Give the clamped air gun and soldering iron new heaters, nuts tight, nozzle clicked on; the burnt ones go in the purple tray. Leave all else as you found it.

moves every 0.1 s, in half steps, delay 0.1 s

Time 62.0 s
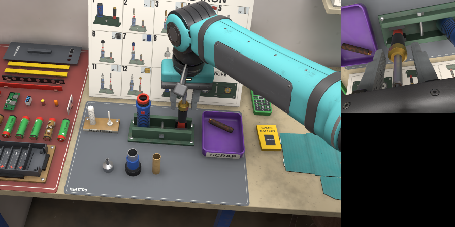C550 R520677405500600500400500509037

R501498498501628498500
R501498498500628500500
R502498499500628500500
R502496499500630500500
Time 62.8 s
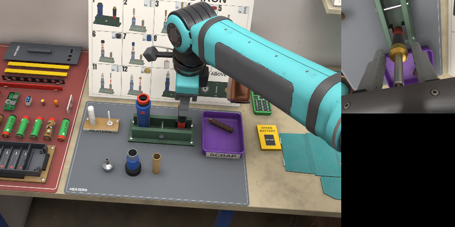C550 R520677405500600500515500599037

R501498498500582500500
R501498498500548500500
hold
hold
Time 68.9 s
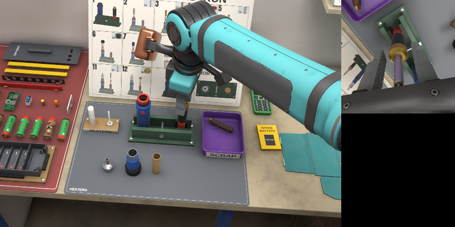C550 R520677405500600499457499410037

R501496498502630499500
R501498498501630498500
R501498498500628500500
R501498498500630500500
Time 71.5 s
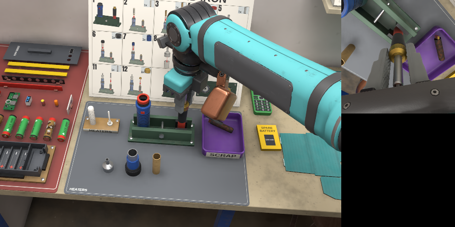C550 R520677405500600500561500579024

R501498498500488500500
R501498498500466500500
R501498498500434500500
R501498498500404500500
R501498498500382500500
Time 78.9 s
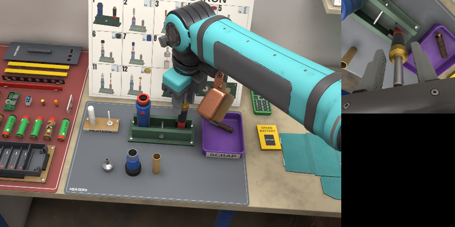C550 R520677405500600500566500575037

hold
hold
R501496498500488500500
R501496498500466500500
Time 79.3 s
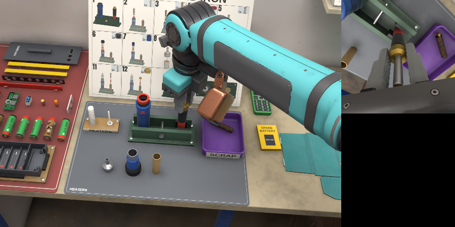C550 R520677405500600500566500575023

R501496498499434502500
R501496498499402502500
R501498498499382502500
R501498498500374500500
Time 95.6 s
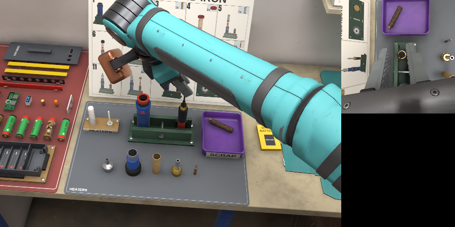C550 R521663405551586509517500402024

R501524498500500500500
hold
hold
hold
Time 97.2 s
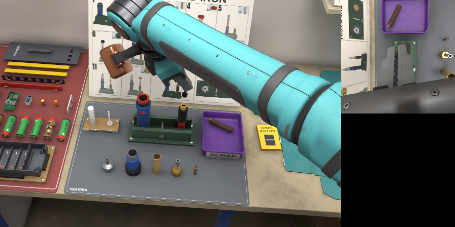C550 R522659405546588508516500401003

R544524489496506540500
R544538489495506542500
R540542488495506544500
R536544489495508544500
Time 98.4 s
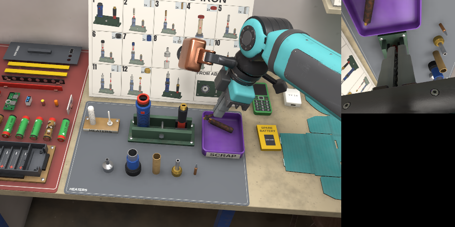C550 R541678401470595499503500400003

R531548492499506543500
R531550492501506544500
R529546493501506537500
R520538495501506527500
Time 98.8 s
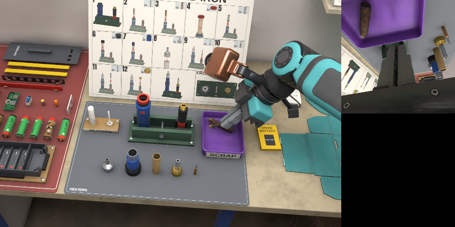C550 R546687400445583500500500400003

R511524497500504516500
R505512497
hold
R501498498
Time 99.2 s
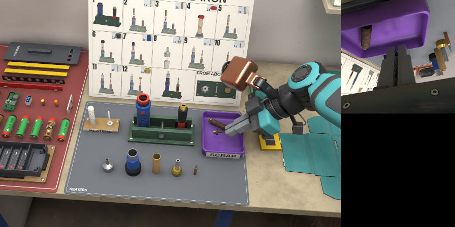C550 R549693399434575502497500400003

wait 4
R499498498
hold
R499498496
hold
hold
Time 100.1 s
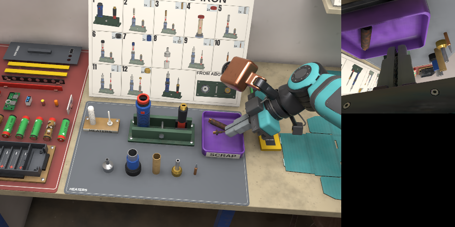C550 R549693399434575502497500400003

hold
R500508500
R500520500
R499534498
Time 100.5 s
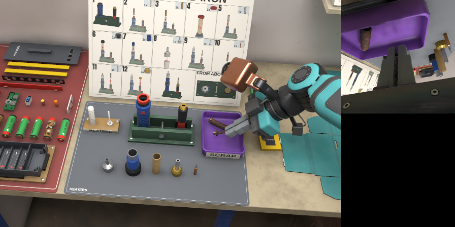C550 R549694399434575502497500400003

R499538498
R501532498
R501522498
hold
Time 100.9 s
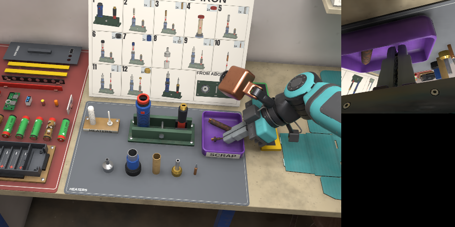C550 R549701399434575502497500400003

hold
R501498498
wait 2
R501498498501500502511
hold
R501498498500500500500
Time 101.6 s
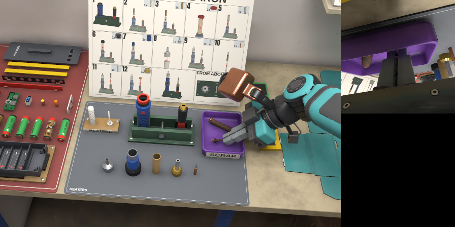C550 R549702399434575502497500400006

hold
R499490498
R499478498
R494454498501496496500
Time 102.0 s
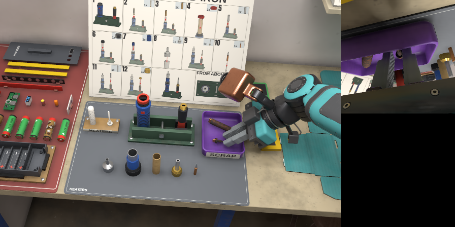C550 R549701399434575502497500400014

R484428500501492490500
R465410501500488484500
R443402504501486480500
R424408507502484478500
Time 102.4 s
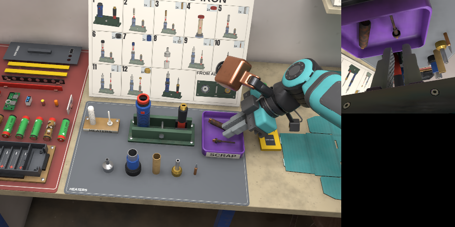C550 R546691399438578499501500400014

R411418508502482476500
R402428509502482476500
R396438512502482476500
R391448513504482476500
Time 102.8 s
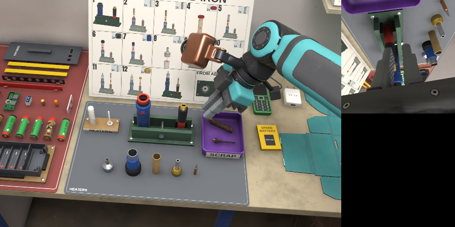C550 R531676401451587494512500401014

R387456514505482474500
R385466513507482475509
R382476515507480475500
R380490514507480475500
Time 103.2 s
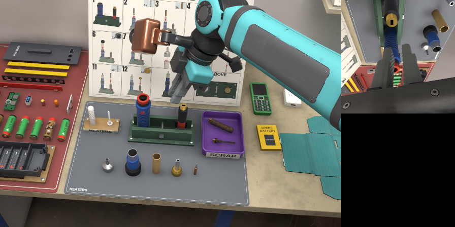C550 R511667404467594492523500403022

R380504516509482475500
R386524516508482477500
R395544516508484479500
R412568514509484480500
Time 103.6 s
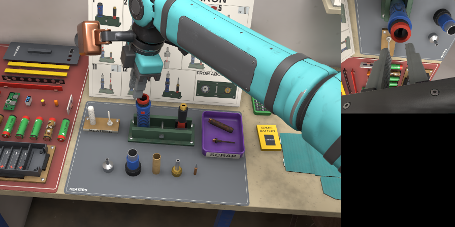C550 R489668407484599494534500406023

R431590511509484480500
R457598505508486484500
R481594503505490489500
R496576501503496495500
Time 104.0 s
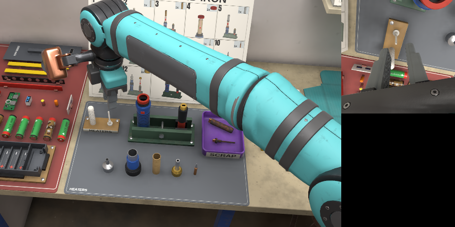C550 R475683409497600498544500410023

R502558501502498499500
R502536499
hold
R502502499
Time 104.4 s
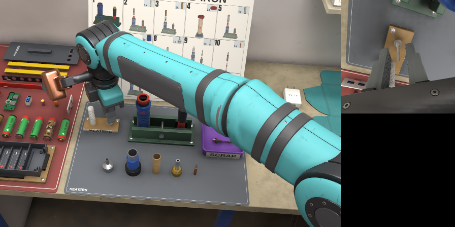C550 R474695410500600500546500411023

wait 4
R502496501
R504496501
hold
hold
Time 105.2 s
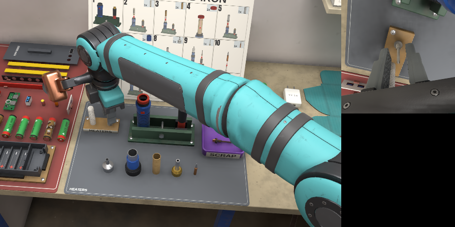C550 R474696410500600500546500411023

hold
R500498500500500500478
hold
hold
R502496499
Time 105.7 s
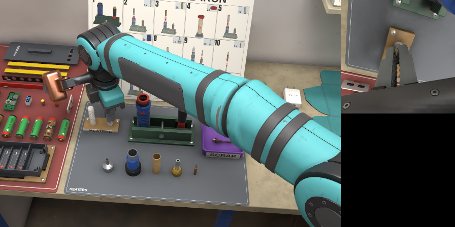C550 R474696410500600500546500411003

R502494499
R502484499
R502470499
R502442499
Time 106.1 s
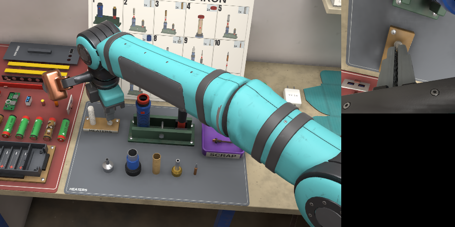C550 R474694410500600500546500411003

R504418499
R511396499
R521388497
R538386496
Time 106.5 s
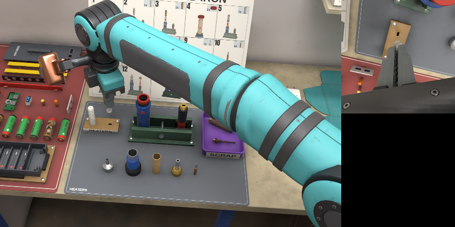C550 R475680410500600500546500411003

R553390493
R572402492
R585418491
R600436489
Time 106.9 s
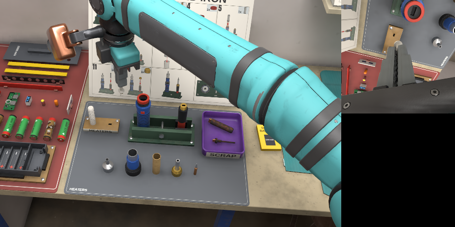C550 R485661409499600500546500411003

R611454488
R617474487
R617494487
R606518489
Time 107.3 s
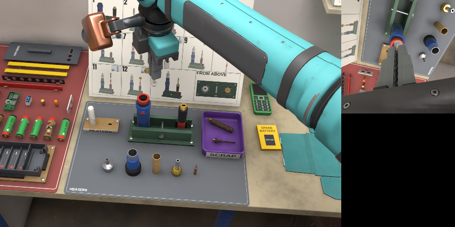C550 R505654407499600500546500411003

R589534490
R558538492
R532532496
R511520497
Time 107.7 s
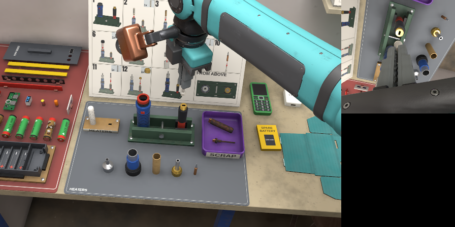C550 R520660405499600500546500411003

hold
hold
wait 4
R499498498
hold
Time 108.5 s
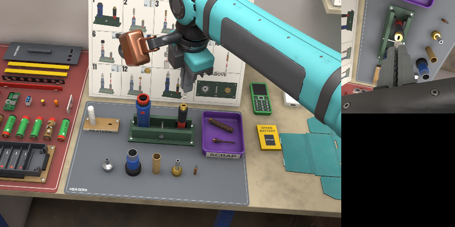C550 R521662405500600500546500411003

hold
hold
R501506496
R501514496
R501522498
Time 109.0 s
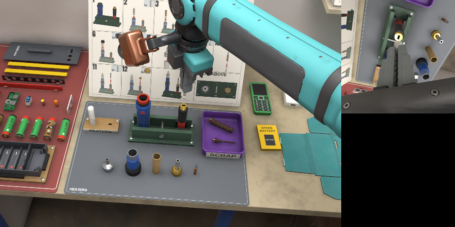C550 R520662405500600500546500411003

R501524498
R501524498
R501520498
R501516498
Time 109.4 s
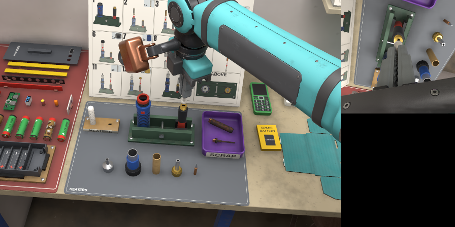C550 R520667405500600500546500411003

R501512498
hold
R502502499
hold
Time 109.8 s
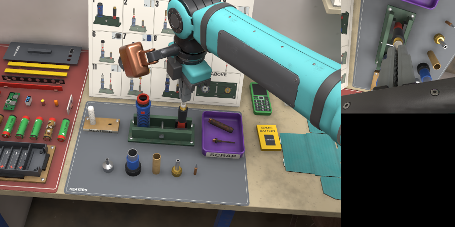C550 R520669405500600500546500411003

hold
R501500498501500498519
hold
hold
hold
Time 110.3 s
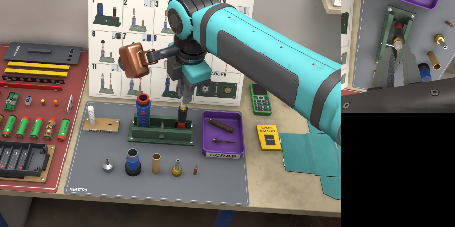C550 R520670405500600500546500411022

R502490499
R502478499
R501456498500498500500
R501430496500494500500
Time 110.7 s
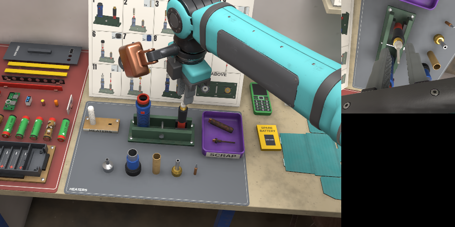C550 R520668405500600500546500411022

R502408492500492500500
R506396485500490500500
R508408477500490500500
R509434467500490500500
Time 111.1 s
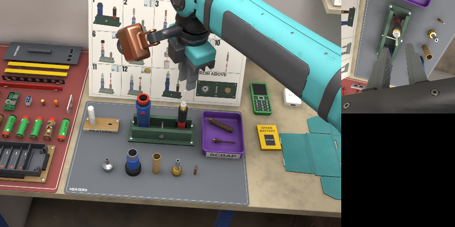C550 R521654404500600500549500413022

R511474459500492500500
R515512450500492500500
R519546443500490500503
R520574439500488500500
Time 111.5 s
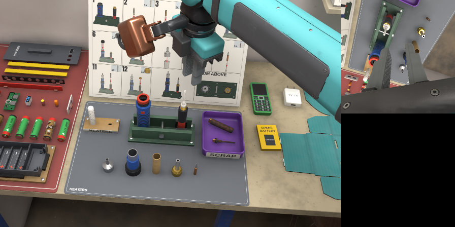C550 R522647397500600500554500416022

R518592439500486500500
R515604442500486500500
R514606446499486502500
R515608450499486502500
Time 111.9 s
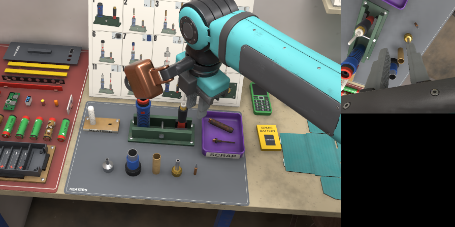C550 R526663387501600500561500421025

R516604455500486500500
R513598460500488500500
R510582470500492500500
R508558479499494502500
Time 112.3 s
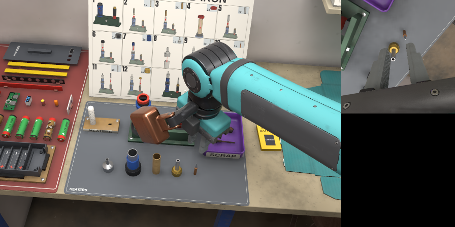C550 R528683379500600500568500426025

R505532489
R502514494
R501502496500500500500
R501498498
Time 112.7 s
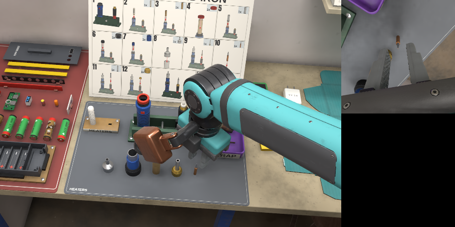C550 R529691376500600500570500428025

hold
hold
R501508498
R499520498
R499540498
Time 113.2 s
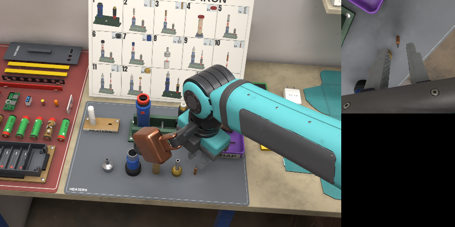C550 R529691376500600500570500428025

R500552500
R502550501
R502536499
R501518498
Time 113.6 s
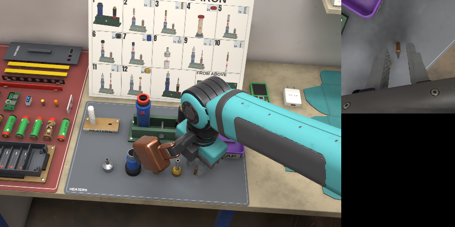C550 R529700376500600500570500428025

R501506498
hold
hold
R501496498500500500475
